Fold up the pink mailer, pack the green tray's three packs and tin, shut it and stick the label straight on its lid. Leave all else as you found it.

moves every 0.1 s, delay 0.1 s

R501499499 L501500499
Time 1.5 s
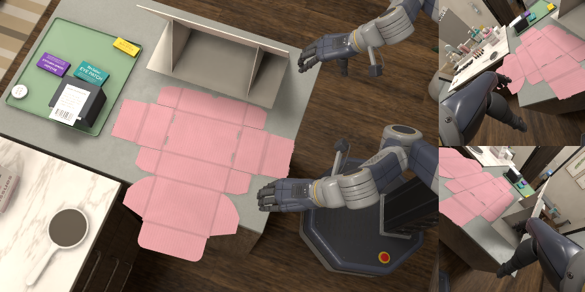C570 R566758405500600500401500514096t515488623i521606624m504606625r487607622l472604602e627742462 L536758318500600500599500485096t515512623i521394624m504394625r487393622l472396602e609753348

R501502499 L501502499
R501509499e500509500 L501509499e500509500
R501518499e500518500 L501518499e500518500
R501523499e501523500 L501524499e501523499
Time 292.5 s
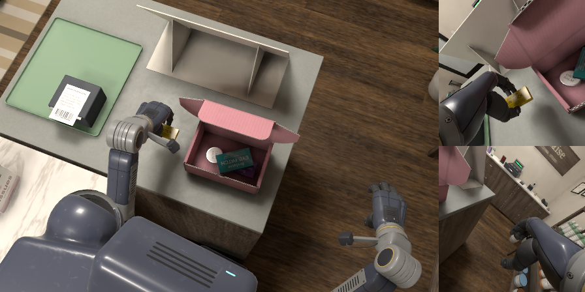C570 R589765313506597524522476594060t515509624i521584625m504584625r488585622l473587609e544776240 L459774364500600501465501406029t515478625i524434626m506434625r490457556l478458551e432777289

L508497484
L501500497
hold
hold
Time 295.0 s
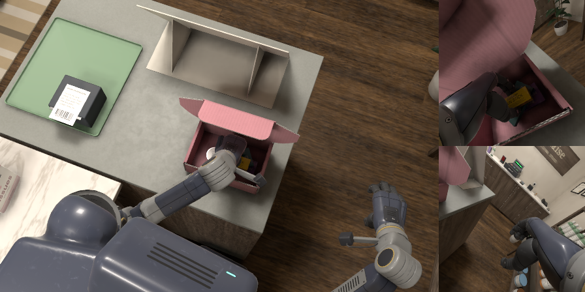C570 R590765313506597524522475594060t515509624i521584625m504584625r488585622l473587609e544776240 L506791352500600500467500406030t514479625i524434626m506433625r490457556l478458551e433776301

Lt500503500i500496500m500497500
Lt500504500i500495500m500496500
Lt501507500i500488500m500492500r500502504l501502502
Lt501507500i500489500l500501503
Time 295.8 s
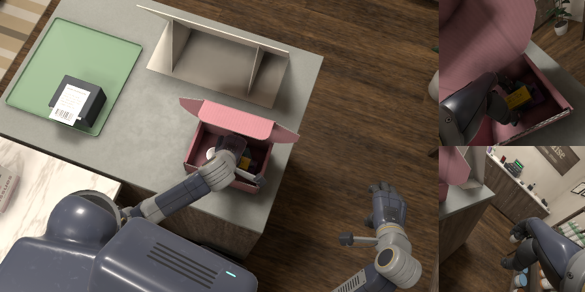C570 R590765313506597524522476594060t515509624i521584625m504584625r488585622l473587609e544776240 L506791352500600500467500406050t515487625i523419625m506424625r490459562l478461557e433776301

L498497499t500492500i500502500m500502500r500501503
L492481495t501485498i500507500m500507499r500500501l501500500
L486464490500501500500t501478495i500511498m500511497r500500497l501499497
L482462488501504499500t500503500i501502500m500498500r500500501l501500501
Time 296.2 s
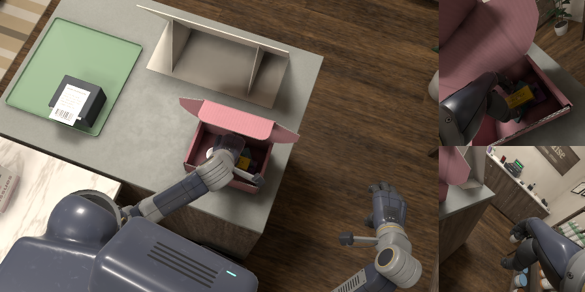C570 R590765314506597524522476594060t515509624i521584625m504584625r488585622l473587609e544776240 L504783351500600500466500406030t516473623i523426625m506430624r490459564l479461557e434776303

L480471487501508499500l500500502
L479484487501513499500r500500502l500500502
L480493488502517498500r500500501l500500501
L480497489503518498500
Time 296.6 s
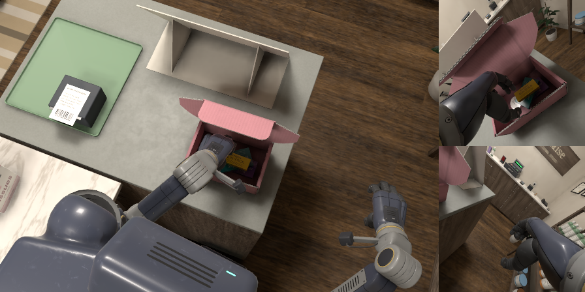C570 R589765313506597524522476594060t515509624i521584625m504584625r488585622l473587609e544776240 L495775345503600502449503414043t515482624i524424625m506424625r490460565l479461559e432777292

L479498489503518498500
L479499489503519498500
L479499489503519498500
L479499489503519498500
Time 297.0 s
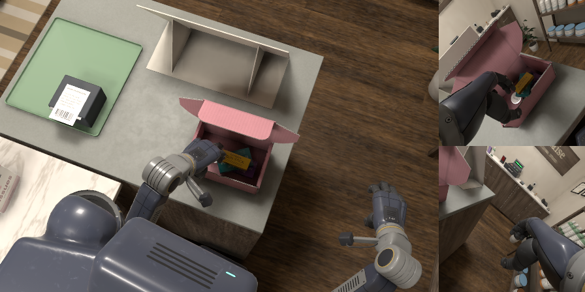C570 R590765313506597524522476594060t515509624i521584625m504584625r488585622l473587609e544776240 L487774341507600505428509431043t515482624i524424625m506424625r490460566l479461560e435776271

L479499489503519498500
L479499489502519498500
L480499490502518498500
L488499493502511499500
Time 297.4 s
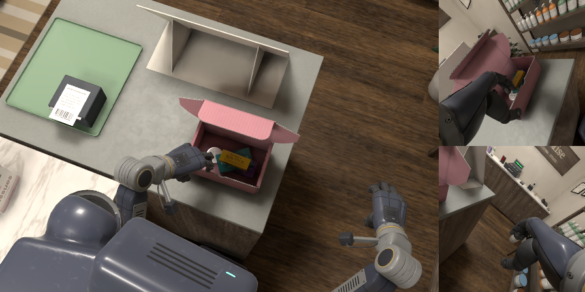C570 R590765313506597524522476594060t515509624i521584625m504584625r488585622l473587609e544776240 L478774337513599506412514454043t515482624i524424625m506424625r490460566l479461560e439774265

L496500497500504500500
hold
hold
hold
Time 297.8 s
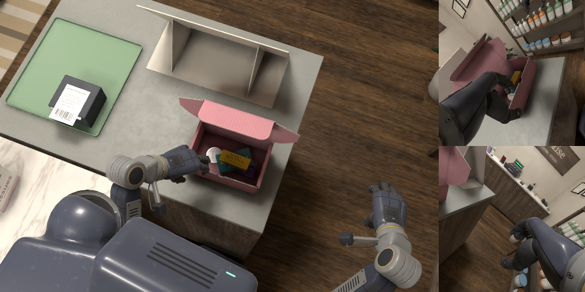C570 R590765313506597524522476594060t515509624i521584625m504584625r488585622l473587609e544776240 L477774336513599506411514458043t515482624i524424625m506424625r490460566l479461560e439774266

hold
L498500499
L498501500
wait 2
L499499499
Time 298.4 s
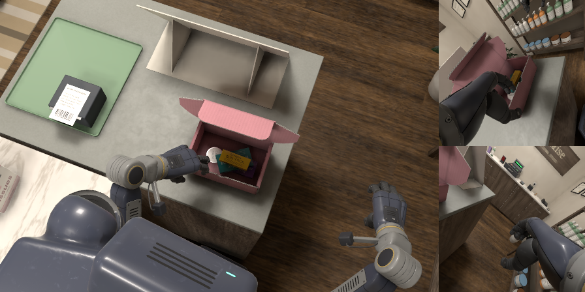C570 R590765313506597524522476594060t515509624i521584625m504584625r488585622l473587609e544776240 L477774336513599506411514457043t515482624i524424625m506424625r490460566l479461560e440774266

hold
R499497499 L499497499e504497499
R499491499e500491500 L499491499e504491499
R499482499e501484500 L499483499e501484501
R499476500e503479501 L499477499e498481504
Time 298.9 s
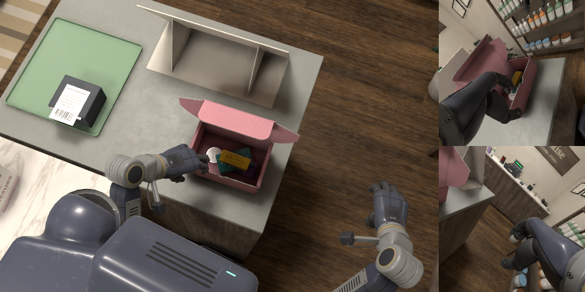C570 R590761313506597524522476594060t515509624i521584625m504584625r488585622l473587609e544772240 L477770336513599506411514457043t515482624i524424625m506424625r490460566l479461560e440770266

R499474500e505478501 L499474500e497481506
R499476499e503479500 L499477500e499480504
R499481499e498480500 L499481499e501479498
R499488499e493483499 L499488499e503479492
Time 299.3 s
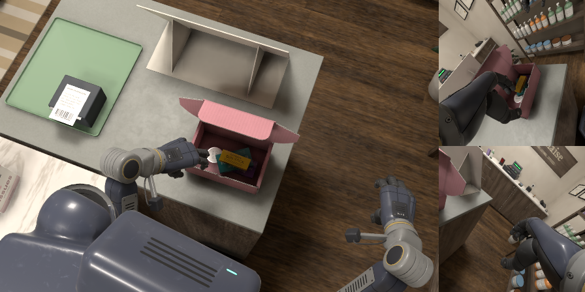C570 R590751313506597524522476594060t515509624i521584625m504584625r488585622l473587609e545763240 L477760336513599506411514458043t515482624i524424625m506424625r490460566l479461560e440762267

Le502489494
L499500499
hold
hold
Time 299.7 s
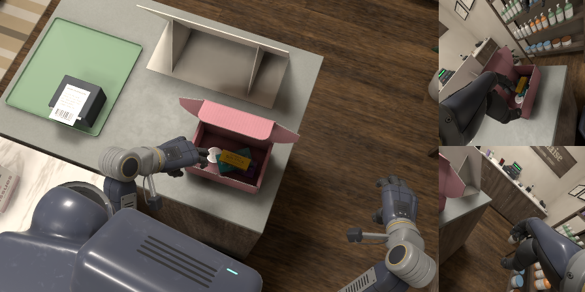C570 R589750313506597524522476594060t515509624i521584625m504584625r488585622l473587609e544761239 L477759336513599506411514457043t515482624i524424625m506424625r490460566l479461560e441759265

hold
Rt503502500i500503500
Rt528516499i501512499m500509501r499503500l500501500
Rt550540488i503536490m500531500r498519499l497507498
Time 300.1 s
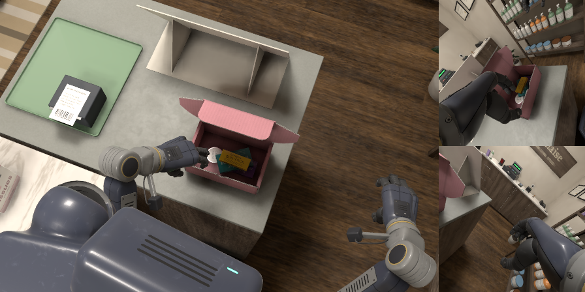C570 R589750313506597524522476594060t521512625i521588625m504586626r488585622l473587609e544761240 L477759336513599506411514458043t515482624i524424625m506424625r490460566l479461560e441759265

Rt552562470i504546481m500554488r496541491l494517493
Rt525572456i504540478m501556477r496548483l490525486
Rt493561459m501533482r497535482l491527481
Rt483536475i502510492m501513490r498517488
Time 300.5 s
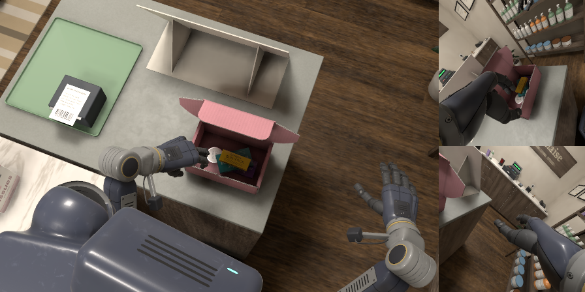C570 R589750313506597524522476594039t571588584i525636604m504646608r484634608l463612596e544761240 L477759336513599506411514458043t515482624i524424625m506424625r490460566l479461560e441759265

Rt494511491i501505495m500504497r499509492
Rt498497505i502496504m500486510r500498502l499503496
Rt494489514i502487511m500429518r502454519l501483512
Rt482484517i503480515m501394484r506406501l510439512
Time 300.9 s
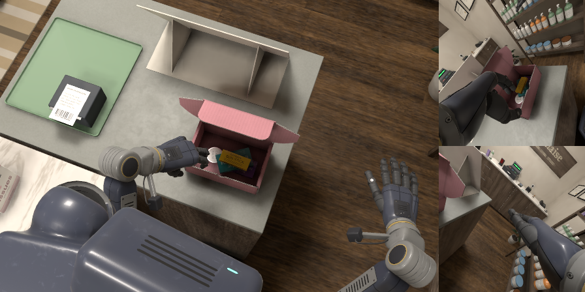C570 R590750313506597524522475594019t560597582i527633609m504628620r483630610l461618590e544761240 L477759336513599506411514458043t515482624i524424625m506424625r490460566l479461560e441759265

Rt474482513i502482511m501411450r507406460l516418483
Rt480488506i501488506m501457444r505443438l513437456
Rt488493502l509475457
Rt496498500i500499500l504498478
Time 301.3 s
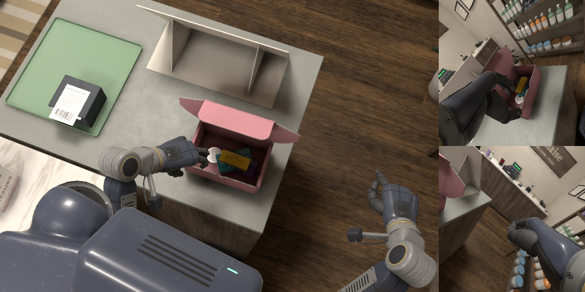C570 R590750313506597524522476594000t534580594i529610622m505539570r490537563l477537562e544761240 L477759336513599506411514458043t515482624i524424625m506424625r490460566l479461560e441759265

Rt499498500i500499500m500501494l501501493
Ri500501499l500500498
Rl500500498 Le494501502
Rt499499500i501504498
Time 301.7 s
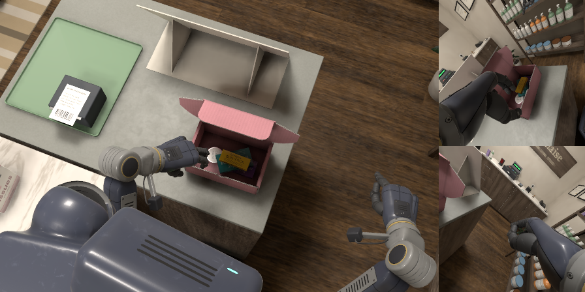C570 R590750313506597524522476594000t533578594i528606624m505540564r490537559l478537556e544761240 L477759336513599506411514457043t515482624i524424625m506424625r490460566l479461560e440759266

Le490501502
hold
R497502501501498500500 L499504499t500505500i500496500m500495500e491499497
R488510505503492500500 L497520498t500513500i500487500m500487500e493493479
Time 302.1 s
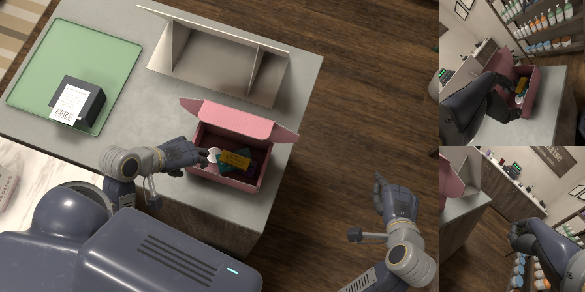C570 R589750314505597524521475595000t532578594i528606624m505540564r490537559l478537555e543761239 L477760336513599506411514457045t515483624i524423625m506423625r490460566l479461560e436759265

R478518509506486501500 L495535495t500521500i500480500m500479500
R474521510507484501500 L492542494t500523499i500475499m500475500
R474521511507484501500 L493540494t500519498
R475521513507483501500 L496530496m500490500
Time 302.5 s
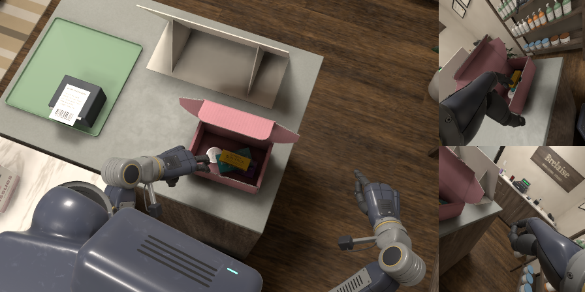C570 R579759319498594533500467594000t532578594i528606624m505540564r490537559l478537555e534762238 L474777334513599506411514458096t515508624i524396625m506397625r490460566l479461560e436753251

R475521514508483501500 L498521499
R474522515507483501500 L499516500
R474521516507484501500 L499514499
R476519517507484501500 L499511498
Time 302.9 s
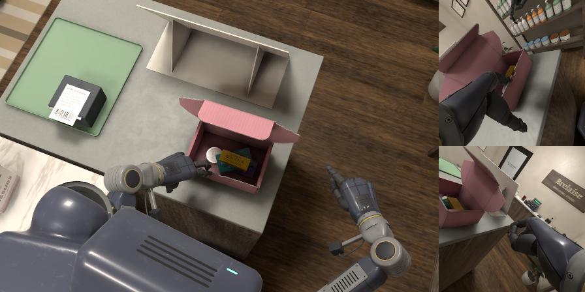C570 R567768326487590542477456587000t532578594i528606624m505540564r490537559l478537555e530762237 L474783334514599507411516458096t515512623i524392623m505391625r490460566l479461560e436751248

R481517521507484501500
R491512533505484500500 L501508499i500504502m502504501
R500507544502486500500 Li500505502m502505501
R508501549501488500500 Li500506502m502506501
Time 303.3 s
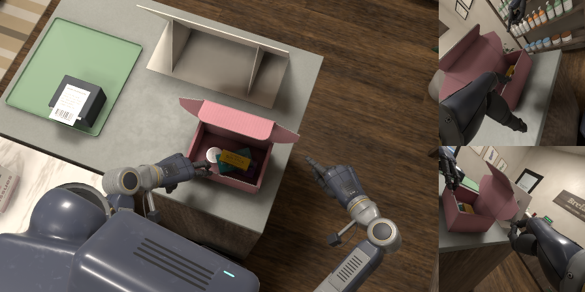C570 R562774340476587543458451576000t532578594i528606624m505540564r490537559l478537555e543761241 L474783334516598508411518458096t515512623i524391623m505390625r490460566l479461560e436751248

R512498546501490500500 Lm502506501
R509497528500495500500 Li500506502m502506501
R503498509 Li500506502m502506501
Li500506502
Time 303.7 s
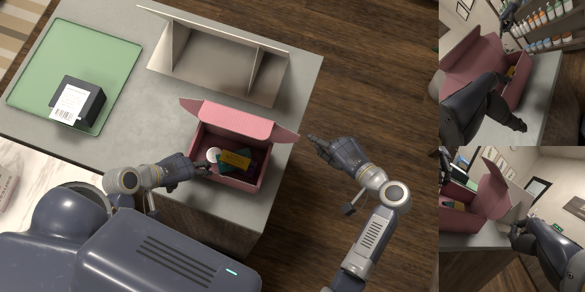C570 R565773352472587541451450572000t532578594i528606624m505540564r490537559l478537555e557756250 L474783335517598508411519458096t515512623i524392623m506393625r490460566l479461560e436751248

Li499507502m502506501
hold
Li499508503
R501500501
R501500501 Lm502506501
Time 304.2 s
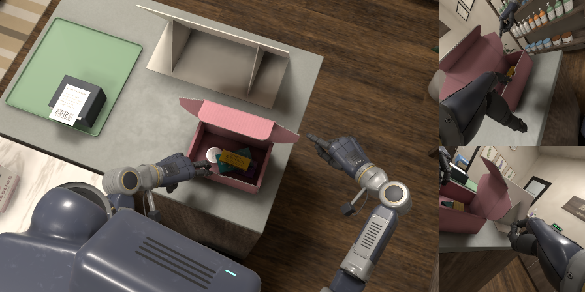C570 R565773352472587541451450572000t532578594i528606624m505540564r490537559l478537555e557756250 L474783334517598508411519458096t515512623i524393624m506393625r490460566l479461560e436751248

R501500501 Li499508503
hold
Lm502506501
Li499508503m502506501
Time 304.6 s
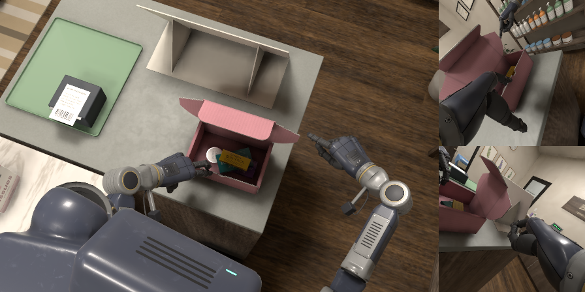C570 R566773352472587541451450572000t532578594i528606624m505540564r490537559l478537555e557756250 L475783335517598508411519458096t515512623i524394624m506394625r490460566l479461560e436751248

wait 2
R497500501500499500500
R482499504500497500500
R468499505501495501500
R470500491502496501500e487507489
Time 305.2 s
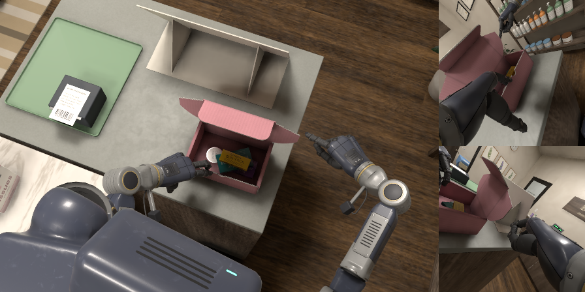C570 R560773353471587540449450570000t532578594i528606624m505540564r490537559l478537555e556756251 L475783335517598508411519458096t515512623i524394624m506394625r490460566l479461560e436751248

R480501474503498502500 Lm503506500
R481502470503499503500i500504498
R477503475504500503500i501504497 Li499509503
R471504483505501504500i502505497
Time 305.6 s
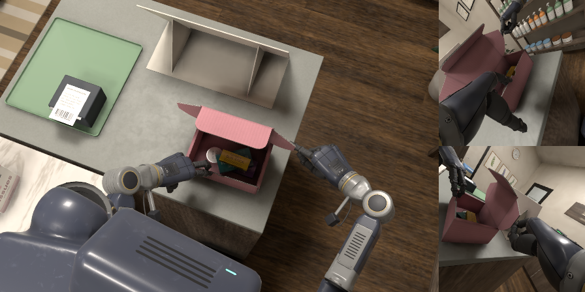C570 R550774344467584544449445567000t532578594i527605624m505540564r490537559l478537555e543761242 L475783334517598508411519458096t515512623i524394624m507394625r490460566l479461560e436751248

R467504491506502505500i502505496 Lm502505501
R465503500506504505500i503506495
R465502509506505504500i503506495 Li498507502
R469501517505506503500i503506495
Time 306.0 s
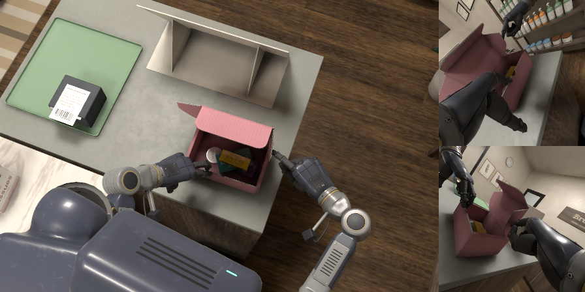C570 R537775342464577553457436564000t532578594i527607622m505540564r490537559l478537555e528762236 L475783334517598508411519458096t515513623i524395624m507394625r490460566l479461560e436751248

R475500523504506502500i503503496 Lm502505501
R483500527503506502500i502504497
R489501529503506501500 Lm502504501
R495503528502505501500i501503499
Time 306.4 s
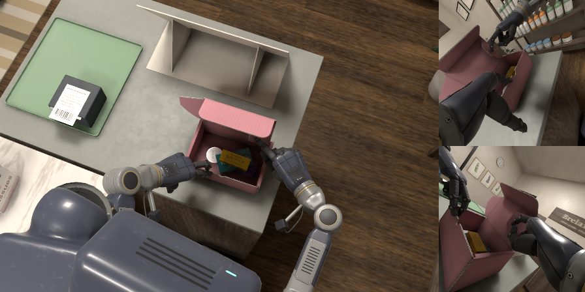C570 R527775352466573560465431564000t532578594i530610618m505540564r490537559l478537555e530762236 L475783334517598508411519458096t515513623i524395624m507394625r490460566l479461560e436751248

R499505526501504501500i500502500
R502507526501504500500
R504507521i499501501 Li498506502
R500501498500500500500i498500501
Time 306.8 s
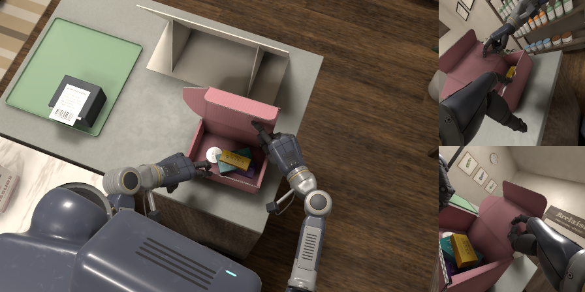C570 R527777363469571563469430564000t532578594i531613618m505540564r490537559l478537555e538762242 L475783334517598508411519458096t515513623i524395624m507394625r490460566l479461560e436751248

R497494474499498499500
R500493462498496499500i497500501
R507496459497494499500i498499502
R519500463496492498500i498499502 Li498507502m501505501
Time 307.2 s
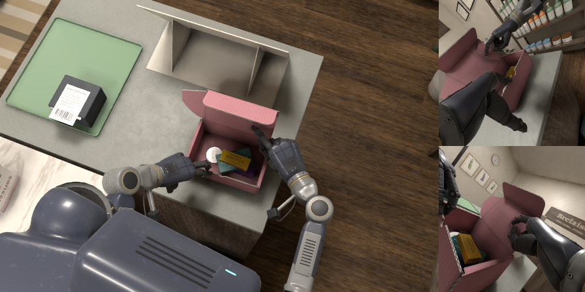C570 R527775352467572561466431563000t532578594i529613619m505540564r490537559l478537555e526762235 L474783334517598508411519458096t515513623i524394624m506393625r490460566l479461560e436751248

R529501470495491498500
R537499481494492497500i500497502
R539498489494493496500
R526498495495496497500i501498501
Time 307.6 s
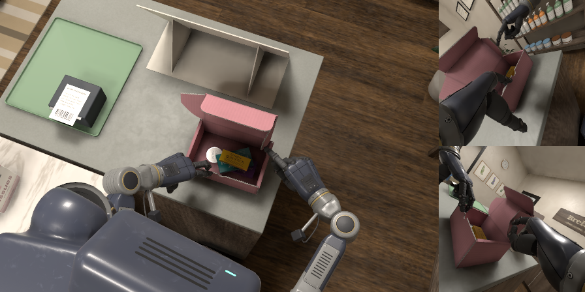C570 R540775341464577553456436563000t532578594i528611621m505540564r490537559l478537555e532762238 L475783334517598508411519458096t515513623i524395624m506394626r490460566l479461560e436751248

R509499498 Li498505501m502504500
Li498504501
R499500500
Li499503500
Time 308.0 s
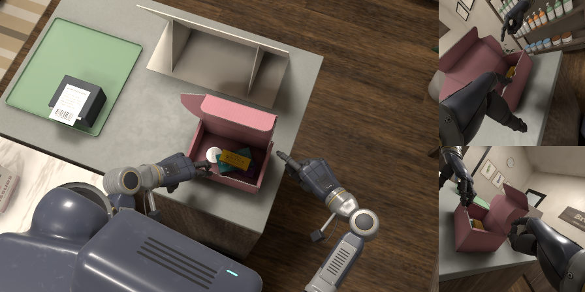C570 R544774340464579549453439564000t532578594i529610622m505540564r490537559l478537555e535762239 L475783334517598508411519458096t515513623i523395624m506394625r490460566l479461560e436751248

Li499502500
hold
R499501501 Li499501500m503504501
hold
R499500500 Li499500499
hold
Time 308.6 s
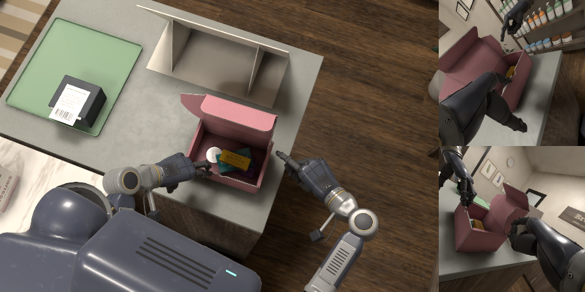C570 R544775340464579549453439564000t532578594i529610622m505540564r490537559l478537555e535762239 L475783334517598508411519458096t515513623i524394624m506393625r490460566l479461560e436751248

Li499499499
hold
Li498499499
hold
Li498498498
hold
Lm502506500
hold
Li498498498
Lm502507501
Li499497498
Lm502508501
Li499497498m503508502
Lm503509502
Li499497498
hold
Lm503510502
hold
hold
Li499496498m503510501
Lm503511501
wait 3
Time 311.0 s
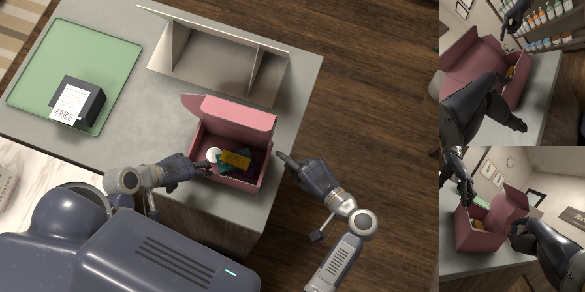C570 R544774340464579549453439564000t532578594i529610622m505540564r490537559l478537555e534762239 L474783334516598508411518458096t515513623i524392623m506393625r490460566l479461560e436751248

hold
Lm503511501
Li498495497m503512501
Li498495497
hold
hold
hold
Li498495497
Li498495497m503513501
Li498495497
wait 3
Li498494497m503513502
R499500494499501499500 L500505498
R496501478497503498500 L500497498
R493501465495504497500 L500489498m503514501
R491501459494505496500 L499483498
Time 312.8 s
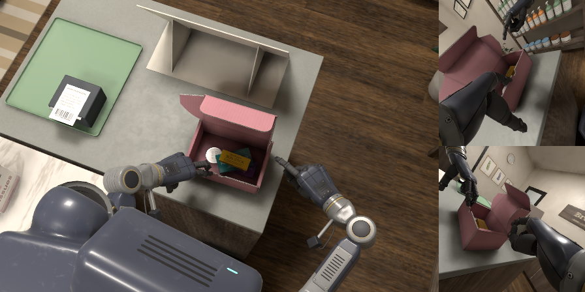C570 R543775332468582547454443568000t532578594i529610622m505540564r490537559l478537555e524762236 L475781334514599506411515458096t515513623i523392623m508400626r490460566l479461560e436752249

R488501461493505495500e452492493 L492483501500500500500i499496498m501506500
R482501468491504495500 L476489509502500496500i501502501m499493500
R477501478490504494500 L463494515503500493500i501503501m498489499
R472502487488503493500 L459496518504500492500m498489499
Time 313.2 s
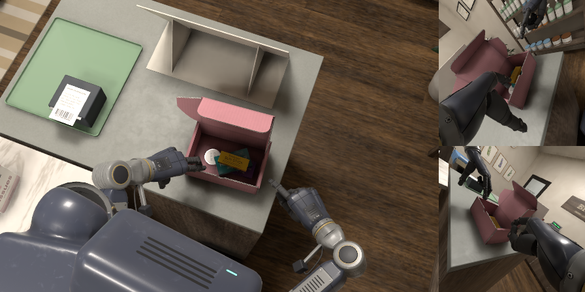C570 R536776317478590539456455578000t532578594i529610622m505540564r490537559l478537555e505758232 L466776338519598509412521458096t515513623i523393624m508400626r490460566l479461560e439754254

R470501493487503493500 L459497518504500492500
R469500494488503494500 L459497517504500492500
R474500494490503495500 L466497514503499494500
R486500497495502497500 L482498507502500497500
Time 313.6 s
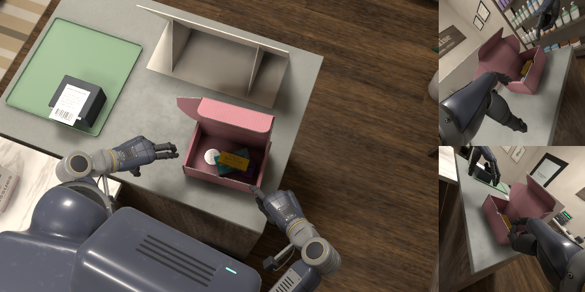C570 R524777314488597523456474586000t532578594i529610622m505540564r490537559l478537555e497754226 L449774346530594515415534459096t515513623i523394624m507394625r490460566l479461560e441759267

L495499501
hold
hold
L501500499
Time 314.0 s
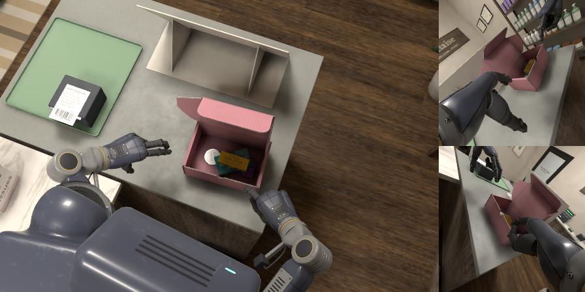C570 R523777314489597522457476587000t532578594i529610622m505540564r490537559l478537555e497754225 L448774346531594515415534460096t515513623i523394624m507394625r490460566l479461560e441759268

hold
R500499498 L501500499
hold
L501500499
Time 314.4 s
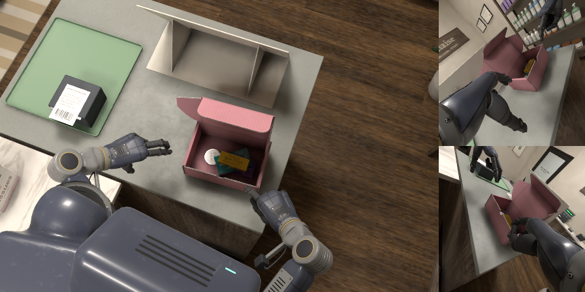C570 R523776314489597522457475587000t532578594i529610622m505540564r490537559l478537555e497754225 L448774346531594515415534460096t515513623i523394624m507394625r490460566l479461560e441759268

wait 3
Lt502498501i501499500
Lt525483503i501490496m500494499r500501504
Lt553453494i502478488m499481496r499496528l500502509
Lt558425474i502472481m498463485r495459553l494485536
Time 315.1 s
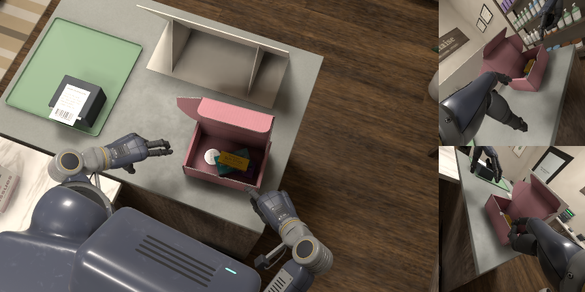C570 R523777314489597522457475587000t532578594i529610622m505540564r490537559l478537555e497754225 L448774346531594515415534460096t529505625i524388622m507391625r490461568l479461560e441759268

Lt529410456i502475480m498466484r492407536l484445542
Lt491423456m498477486r493401504l478420519
Lm499487489r497432479l485434495
Lt485484492l494466483
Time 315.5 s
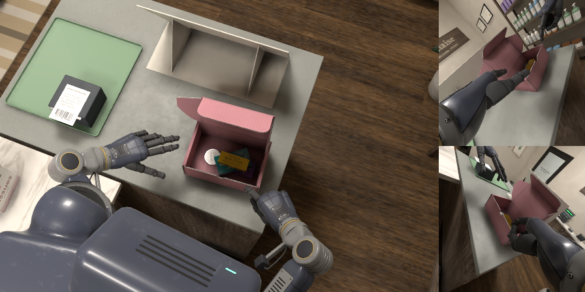C570 R523777314489597522457475587000t532578594i529610622m505540564r490537559l478537555e497754225 L448774346531594515415534460033t570407579i526363605m504353609r482369609l461399602e441759268

Lt493500503i501500500m500514510r501500500l500490491
Lt494509511i502512510m500570521r503542521l501512507
Lt486515516i502523515m501606489r506592506l511557512
Lt478520514i503519512m501590451r507598461l518581483
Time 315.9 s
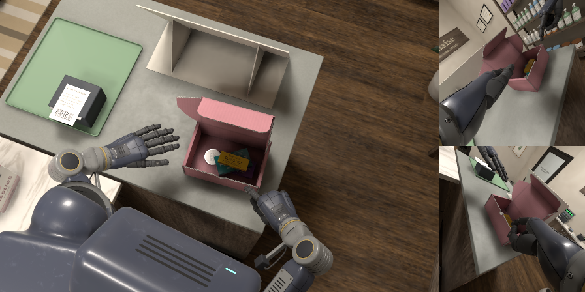C570 R523777314489597522457475587000t532578594i529610622m505540564r490537559l478537555e497754225 L448774346531594515415534460008t555403583i527370610m504391626r484380615l460388594e441759268

Lt481516511i501513506m501545440r505564441l516564459
Lt487508502i501503501l510528457
Li500502500l504503479
Lt498502499i500499499m500500496r500499494
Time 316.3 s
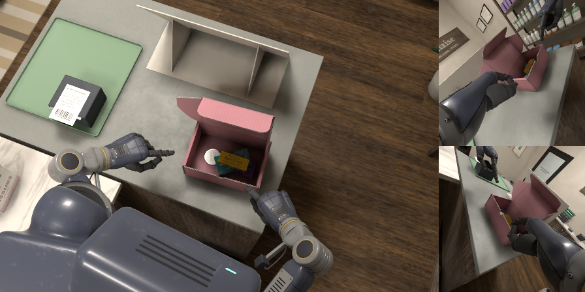C570 R523777314489597522457475587000t532578594i529610622m505540564r490537559l478537555e497754225 L448774346531594515415534460000t534420595i529391623m505460566r490464563l478464561e441759268

Rt500499501 Ll500499495
Rt500489512i499499500m500499508 Li500497498l501500498
Rt496465527i497498502m500505532r500501501l501501501 Li501497498r500499499l500500498
Rt489429530i496496502m500531555r500501503 Li501497498l500499499
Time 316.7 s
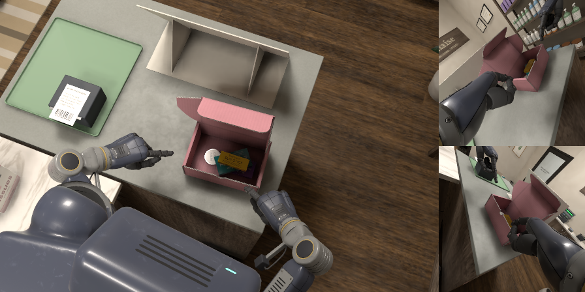C570 R523777314489597522457475587000t532573600i528609622m505539568r490537559l478537555e497754225 L448774346531594515415534460000t533422594i528393624m505460564r490463559l478463556e441759268

Rt487429519i496496502m501564551r500502506l501501504 Li501496497l500499499
Rt486442503i497497501m501562530 Li500496497l500499499
Rt491469496m501537508 Li500496497
Rm500515500 Li500496497
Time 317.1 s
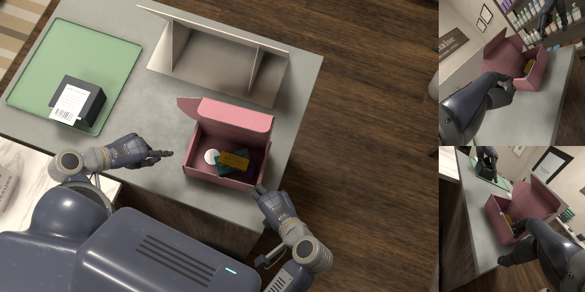C570 R523777314489597522457475587090t518497625i524606624m506599626r490539564l479538558e497754225 L448774346531594515415534460000t532422594i528394624m505460564r490462559l478462555e441759268

Rm500505499r500501501l500501501 Li501496497
Rr500501501 Li501496497
Li501496497
R496500501499499499500 L498500504500499499500i500496497
